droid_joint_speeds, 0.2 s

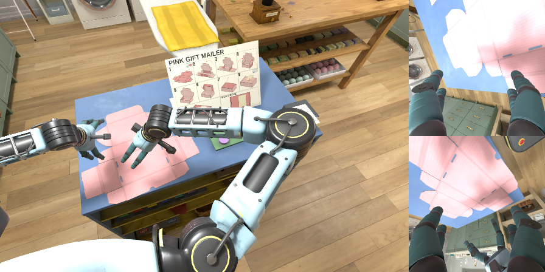R joints 112 60 -116 127 86 -49 -74, 450 -121 992, 31 39 -87, -79 62 0, 112, tips 19 -66 131, 19 66 131, -19 66 131, -19 -66 131. L joints 89 27 -97 103 58 -71 70, 542 30 961, 50 -9 -86, -84 20 -51, 112, tips 19 66 131, 19 -66 131, -19 -66 131, -19 66 131. Torso joints 710. Base. Camera 26 -212 1627, 53 -17 -83, -27 -96 2

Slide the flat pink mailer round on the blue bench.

[0.00, 0.01, 0.00, 0.00, 0.00, 0.00, 0.00, 0.00, 0.000, 0.000, 0.000, 0.000, 0.000, 0.000, 0.000, 0.000, 0.000, 0.000, 0.000, 0.000, -0.53, 0.23, 0.69, -0.05, 0.56, -0.78, 0.14, 0.00, 0.000, 0.000, 0.000, 0.000, 0.000, 0.000, 0.000, 0.000, 0.000, 0.000, 0.000, 0.000, -0.001, 0.000, 0.000, 0.00]
